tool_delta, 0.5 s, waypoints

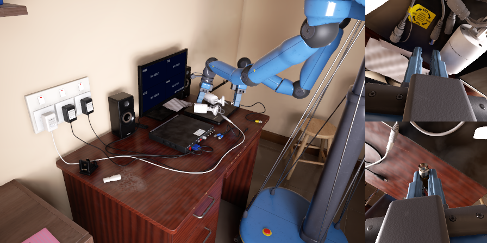R 324 624 1385, -12 97 -23, -11 22 97, 12. L 118 630 1437, -26 97 -1, -2 -1 -100, 17. Base. Camera 708, 2 48 88, 100 -3 0

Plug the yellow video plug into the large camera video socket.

R500500500500500500489 L492496538506492514500 B500500500
